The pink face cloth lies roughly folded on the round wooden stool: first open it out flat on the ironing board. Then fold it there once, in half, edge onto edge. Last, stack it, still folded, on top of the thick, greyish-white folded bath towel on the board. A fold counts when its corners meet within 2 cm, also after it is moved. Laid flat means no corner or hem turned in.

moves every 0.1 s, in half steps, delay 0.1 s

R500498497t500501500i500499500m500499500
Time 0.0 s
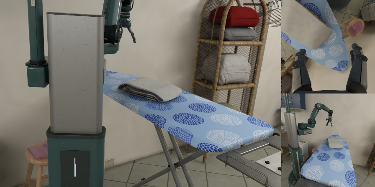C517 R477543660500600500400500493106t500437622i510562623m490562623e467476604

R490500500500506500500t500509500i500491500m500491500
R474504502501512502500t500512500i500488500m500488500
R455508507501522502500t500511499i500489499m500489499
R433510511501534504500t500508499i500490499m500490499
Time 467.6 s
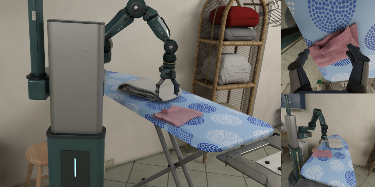C517 R536595581500600500588500547089t500447622i510551623m490551623e494498584

hold
hold
R497500500
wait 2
R497500502
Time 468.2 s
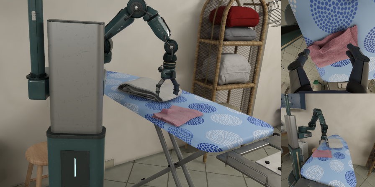C517 R536595581500600500588500548089t500447622i510551623m490551623e494498583

hold
hold
hold
R500506487504498495500
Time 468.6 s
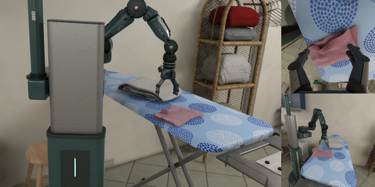C517 R536595582500600500588500548089t500447622i510551623m490551623e494498584

R503514475507494487500
R505522464514490479500
R506528455516488475500
R505528461511492479500
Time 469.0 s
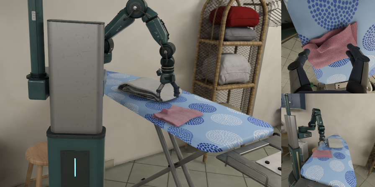C517 R537600575514599509583483553089t500447622i510551623m490551623e495499577

R503528475507494487500
R504526489504496492500
R504524499
R505518506
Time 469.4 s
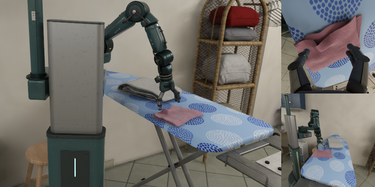C517 R538605571520597513581476554089t500447622i510551623m490551623e496502573

R507512510
R510506510
R510502510
R510500510
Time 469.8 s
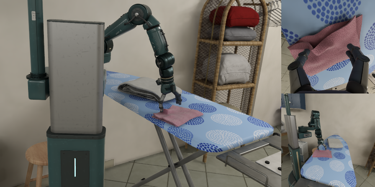C517 R541608574520597513580476554089t500447622i510551623m490551623e498505574

R509500508
R505498506
hold
hold
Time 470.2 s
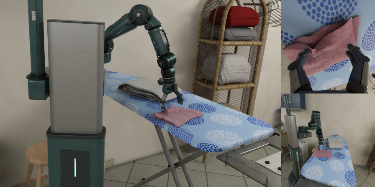C517 R542608575520597513580476554089t500447622i510551623m490551623e499505575

hold
R501500502
R505502506
R506502508
R505500506
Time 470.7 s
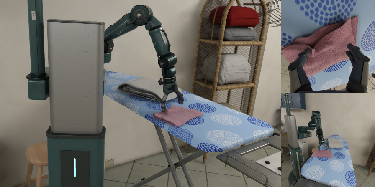C517 R544608576520597513580476554089t500447622i510551623m490551623e500506575

R503500508
R503502508
hold
hold
